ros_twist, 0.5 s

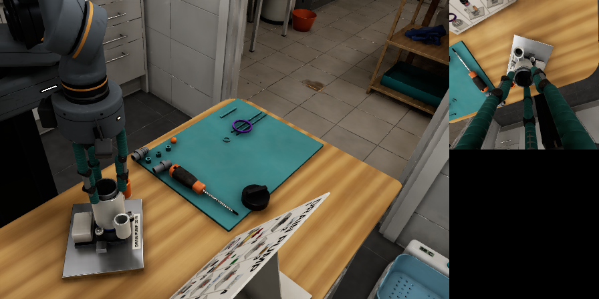R 432 50 159, 0 0 -100, 35 -94 0, 45. Base. Camera 880 -180 672, -47 60 -65, 74 67 8

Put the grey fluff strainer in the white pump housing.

twist: {linear: {x: 0.000, y: 0.000, z: 0.000}, angular: {x: 0.00, y: 0.00, z: 0.00}}
gripper: {position: 0.059}
cmd_vel: {linear: {x: 0.000, y: 0.000}, angular: {z: 0.000}}
